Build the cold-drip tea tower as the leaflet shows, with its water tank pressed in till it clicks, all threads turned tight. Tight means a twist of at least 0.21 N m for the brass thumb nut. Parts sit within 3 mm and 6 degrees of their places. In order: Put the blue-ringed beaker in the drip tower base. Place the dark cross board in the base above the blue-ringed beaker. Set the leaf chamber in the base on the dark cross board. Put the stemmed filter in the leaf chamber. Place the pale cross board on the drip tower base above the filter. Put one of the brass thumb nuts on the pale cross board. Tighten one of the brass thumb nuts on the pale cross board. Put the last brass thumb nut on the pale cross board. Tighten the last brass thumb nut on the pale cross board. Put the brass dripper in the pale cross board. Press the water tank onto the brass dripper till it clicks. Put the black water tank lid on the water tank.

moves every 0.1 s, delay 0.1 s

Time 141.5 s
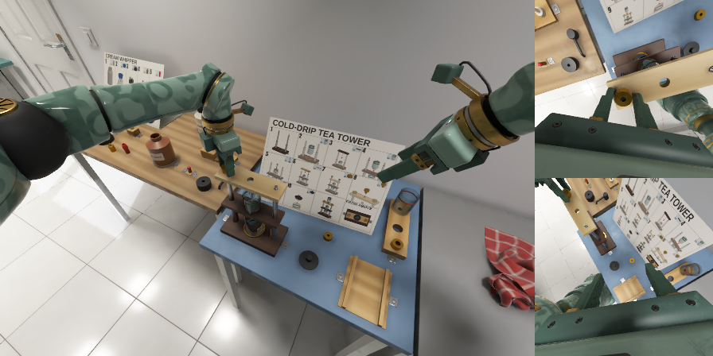C545 R558573327466587537574500568072e633537262 L474605359500600500561500421035e427541304 E496545

L500499500500444500500
L500499499500444500500e499509500
L500500499500444501500
L500500500500444501500
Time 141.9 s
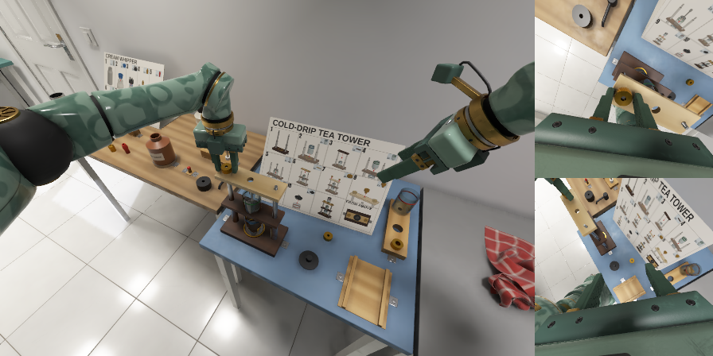C545 R558573327466587537574500568072e633537262 L474605358500600500600500491035e427543303 E496545

L500500500500444500500
L500499499500444500500
L500500499500444500500
L500500499500444500500
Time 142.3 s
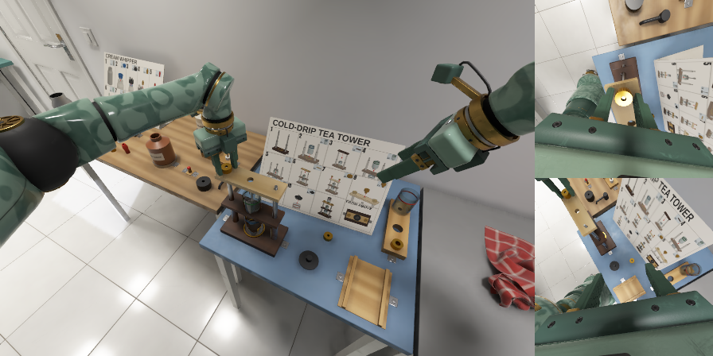C545 R558573327466587537574500568072e633537262 L474605359500600500574500567035e427546303 E496545

L500500500500444500500
L500499500500444500500
L500500499500444500500
L500499499500444500500e501511499
